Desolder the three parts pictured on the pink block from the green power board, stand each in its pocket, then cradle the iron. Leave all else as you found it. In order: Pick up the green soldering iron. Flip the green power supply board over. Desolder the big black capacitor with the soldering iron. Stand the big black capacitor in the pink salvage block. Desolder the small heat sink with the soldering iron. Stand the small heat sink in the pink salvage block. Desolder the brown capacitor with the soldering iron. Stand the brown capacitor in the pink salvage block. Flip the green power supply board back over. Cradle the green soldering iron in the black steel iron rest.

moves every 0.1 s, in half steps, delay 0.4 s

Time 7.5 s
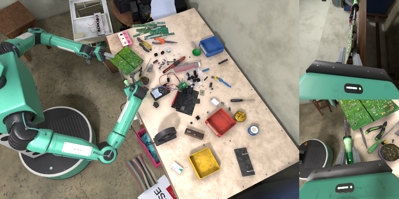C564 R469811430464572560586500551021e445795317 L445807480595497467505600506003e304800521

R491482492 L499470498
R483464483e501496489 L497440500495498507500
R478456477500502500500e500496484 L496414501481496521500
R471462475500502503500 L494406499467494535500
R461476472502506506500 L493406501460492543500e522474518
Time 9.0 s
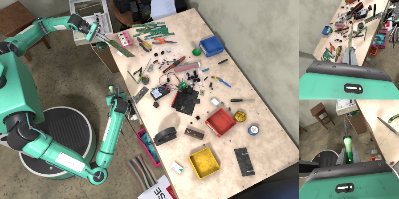C564 R444805413466560572594515532021e433803292 L441766481581555478444559442002e323784529

R457516507515514537500 L490480503459452523500
R462518511516514538500 L491492502457452514500
R462520511518516537500 L491502502455450506500
R462518511518516537500 L491512502452452498500
R462518511516514538500 L493524501451454494500
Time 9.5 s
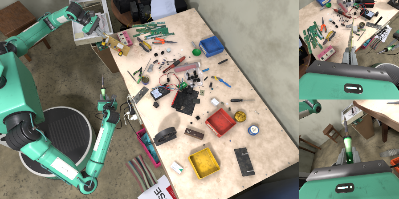C564 R429810412463537585588543519021e416814281 L437756482565574483465509407002e340774528

R462518511516514538500 L496536501450458487500
R464518509516514538500 L496546501449462482500
R464520509516514538500 L496558501447464479500
R465520511518516537500 L496566501444468476500
R466520510519516539500e397538523 L497576500443474475500
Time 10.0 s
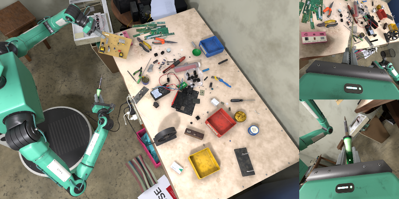C564 R420815414466512593572568517021e401823280 L436760483572567482505469405002e335782527

R467518507516514538500e397532526 L497584500444478473500
R467520507516514538500e396526529 L497590500443480472500
R468520508518514537500 L494590502443482472500
R470520507517514536500 L493590501441486476500
R474518506514514533500 L493584501444490479500
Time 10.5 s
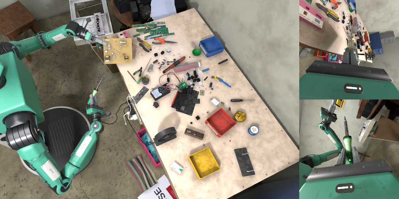C564 R410821417481486597545587521021e377833283 L436779483590538478517423439002e314807516

R480512504510510525500 L494564502456494485500
R484508503507506518500 L497544503470496489500
R492504499 L498520501485498494500
R497500500503500503500 L499504498
R499498498
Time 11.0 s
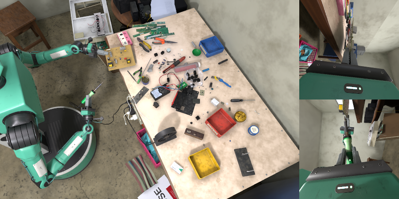C564 R402827419501469595518594530021e349838291 L434803484598505480503401489002e293829490

hold
hold
hold
hold
hold
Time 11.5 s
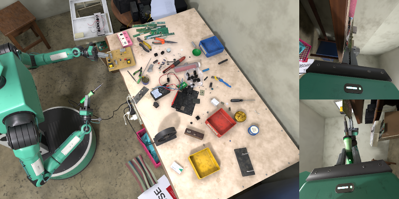C564 R401828420505467594513594532021e343837294 L434808484598500481500400499002e290829488

hold
hold
hold
hold
hold
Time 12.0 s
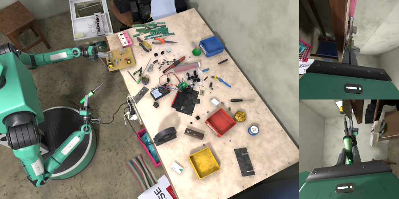C564 R401828420505467594513594532021e343837293 L434808484598500481500400499002e290829488

hold
hold
L500498497499498498500
L500502497
L499504496
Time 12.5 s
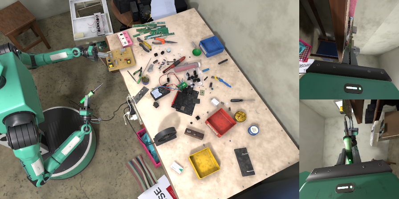C564 R401828420505467594513594532021e343837293 L434808484598500481500400499002e290829488

L499504496
L500504497500498497500
L500506497
L499508496
L499506496
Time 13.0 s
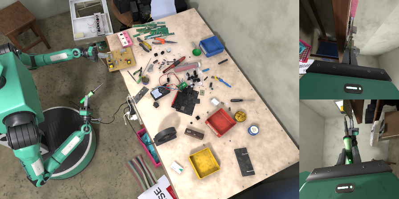C564 R401828420505467594513594532021e343837293 L434809484598500482500400500002e290830487

L499506498
L499506498
L499506498
L499496498
hold
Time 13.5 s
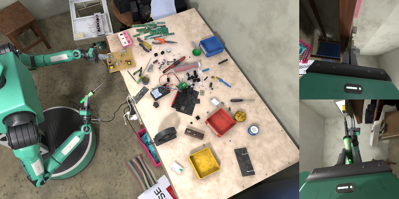C564 R401828420505467594513594532021e343837293 L434812484598499482499400499002e289830487

hold
hold
hold
hold
L500498497500500500518
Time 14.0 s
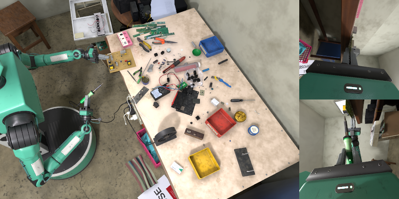C564 R401828420505467594513594532021e343837293 L434813484598499482499400500002e289830487

hold
hold
hold
hold
R500498503 L480498501
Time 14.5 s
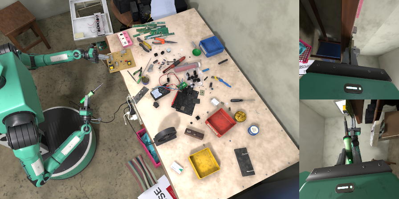C564 R401828420505467594513594532021e343837293 L434812484598499482499400500021e289830487

R500498513 L455498506501500502500
R500496518 L447492508508502504500
R502496522 L454484504518504509500
R503498526 L469474500530510514500
R503498529 L480468498541514518500
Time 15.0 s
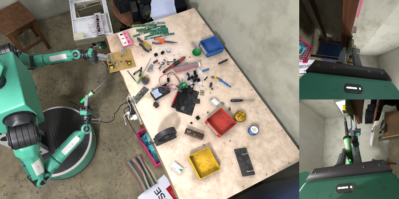C564 R401828420505467594513594532021e343838294 L431813484598499482499400500020e287829487

R503496532 L489466496548514520500
R502496534 L492468491549514522503
R502496534 L499474486546514521500e535458562
R502494534 L505480481546514521500
R502496534 L508482475549516522500
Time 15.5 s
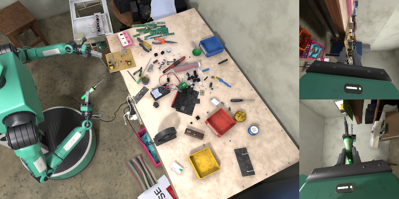C564 R402827429504467594513594532021e346840301 L422806485595520477512406468020e280820498

R504496533 L511484473546516521503
R504496533 L511486473548514523500
R503498532 L510486474548514523500
R502496527 L511484475546514521500
R501494523 L512484474546516521503
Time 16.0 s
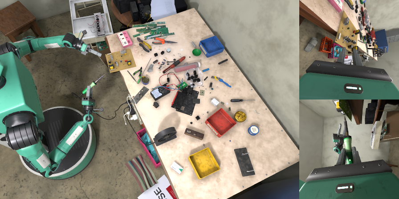C564 R403827438504467594513594532021e349842307 L423802481586547479521430431026e290812510

R501498520 L511484475546514521500
R501498517 L509484477545512520500
R500496513 L507486481537512516500
R500496510 L506490485527510514500
R501498504 L501494492515504508500
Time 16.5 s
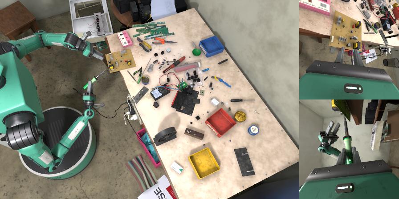C564 R404826446504467594513594532021e352843314 L426798475572569495520473406029e314804518

hold
R499498498 L500498497
hold
hold
L499498498
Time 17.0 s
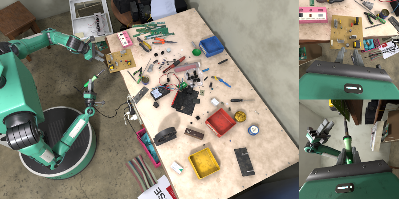C564 R404826449504467594513594532021e354844317 L428796471563577509514500401029e332799519

R503498500502500499500 L502504499
R509500508 L511520504502502499500
R514500514502500499500 L519534507502504499497
R516498513502500499500 L522538511500504500500
R513498510 L520534509500504500500
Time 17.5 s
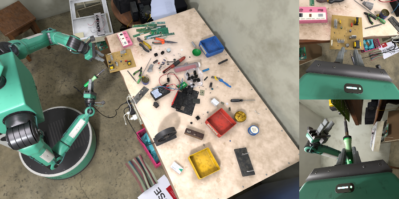C564 R404826450504467594513594532021e354844318 L428796471563577509514500401029e332799519

R510496510 L517524504
R509496508 L514518501
R509494505 L514516499
R509494505 L513514500
L506506498
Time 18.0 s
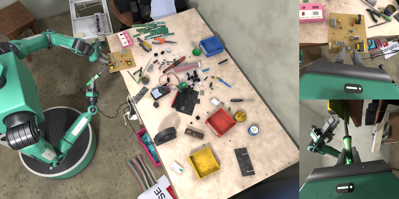C564 R408826453504466594514593533021e357844322 L434806474563577507511500401026e329801518

L500500497
hold
L499498498502500499485
hold
L499498498500500500500
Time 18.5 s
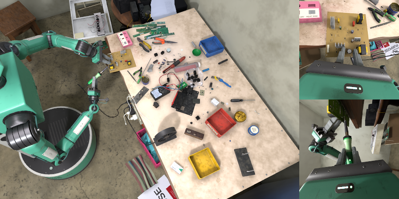C564 R410826455504466594514593533021e359844323 L436809474564577507511500401026e330803517

hold
L499498498500500500495
R500496497 L499496498
R499492498 L499494498
R499490498 L500492497
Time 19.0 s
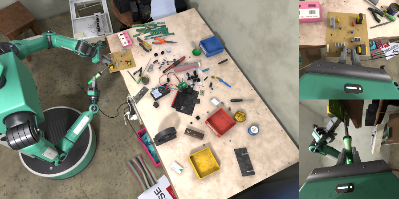C564 R410826455504466594514593533021e359844323 L436809474564577507511500401016e330803517

L500492497
hold
hold
hold
R499492498
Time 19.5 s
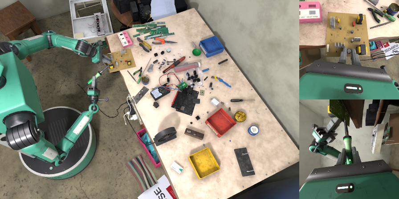C564 R410825455504466594514593533021e359844323 L436808474564577507511500401016e330802517

R498490501502498499500
R498490501
hold
R499494498
hold
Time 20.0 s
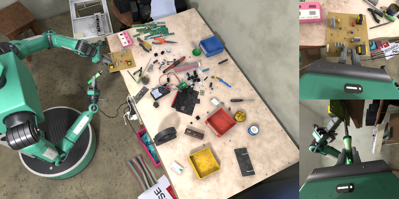C564 R410824455504466594514593533021e359844323 L436808474564577507511500401016e330802517

hold
hold
hold
hold
hold
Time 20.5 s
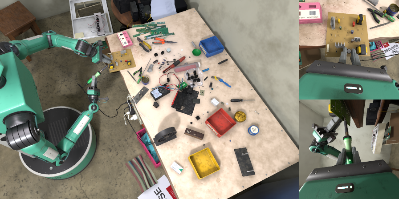C564 R410823455503466594514593533021e361844323 L436808474564577507511500401016e330802517

hold
hold
hold
hold
hold
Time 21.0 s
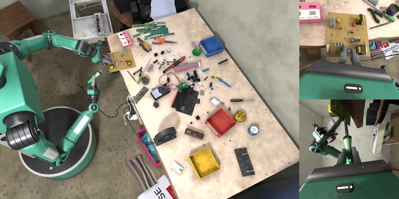C564 R410823455503466594514593533021e361844323 L436808474564577507511500401016e330802517

hold
hold
hold
hold
hold
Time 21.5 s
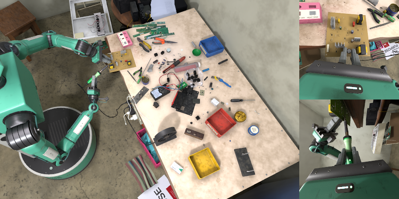C564 R410823455503466594514593533021e361844323 L436808474564577507511500401016e330802517

hold
hold
hold
hold
hold
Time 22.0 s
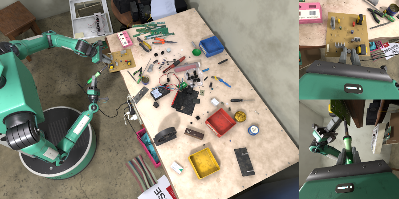C564 R410823455503466594514593533021e361844323 L436808474564577507511500401016e330802517

hold
hold
hold
hold
hold
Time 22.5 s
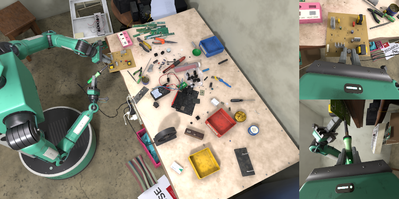C564 R410823455503466594514593533021e361844323 L436808474564577507511500401016e330802517

hold
hold
hold
hold
hold
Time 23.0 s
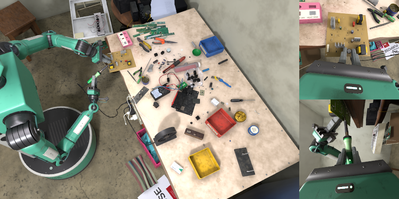C564 R410823455503466594514593533021e361844323 L436808474564577507511500401016e330802517

hold
hold
hold
hold
hold
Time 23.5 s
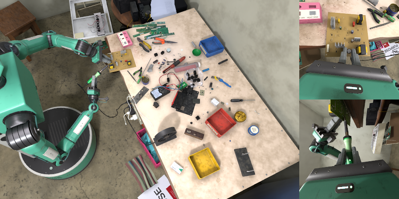C564 R410823455503466594514593533021e361844323 L436808474564577507511500401016e330802517

hold
hold
hold
hold
hold
